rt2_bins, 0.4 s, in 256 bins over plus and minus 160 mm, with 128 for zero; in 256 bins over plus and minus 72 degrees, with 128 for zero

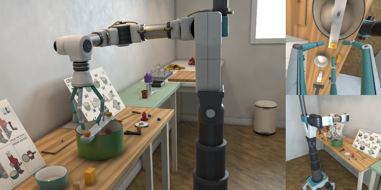R 463 132 171, 0 0 -100, -94 35 0, 72, tips 0 -43 199, 36 21 199, -36 21 199. Base. Camera -14 1135 542, 24 -94 -24, -97 -23 -4

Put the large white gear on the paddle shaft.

0 116 71 162 128 128 129 120 128 125 128 132 130 128 125 130 128 128 128 128
